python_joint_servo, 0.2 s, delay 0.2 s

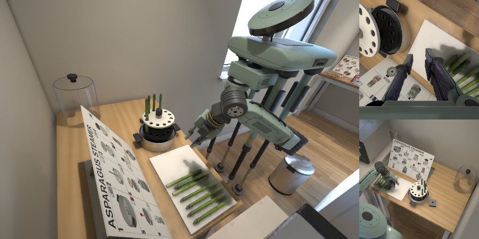R joints -88 89 60 108 -118 -100 -60, 608 175 986, 15 -41 -90, -50 76 -42, 26. Torso joints 603. Base. Camera 925 543 1423, -45 -67 -59, -87 47 12
arm.servo_j([-1.541, 1.546, 1.049, 1.893, -2.054, -1.748, -1.056])
arm.gripper.move(0.026)
torso.move(0.603)
base.move(0.000, 0.000, 0.000)

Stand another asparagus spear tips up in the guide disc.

arm.servo_j([-1.594, 1.719, 1.250, 1.966, -1.858, -1.711, -0.556])
torso.move(0.604)
